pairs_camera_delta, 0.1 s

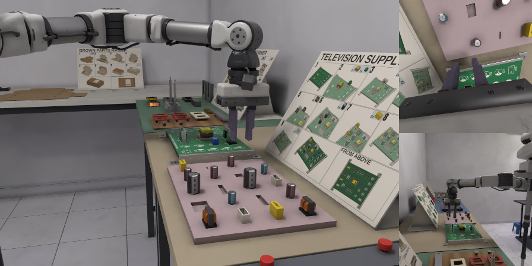R 98 5 787, 0 97 25, -98 5 -22, 27. Base. Camera 279, 0 -97 -25

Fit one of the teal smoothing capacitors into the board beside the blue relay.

position x=+24 y=+12 z=-47 rotation rx=+0.2 ry=+0.3 rz=+0.0 | base forward=+0 left=+0 turn_left=+0.0
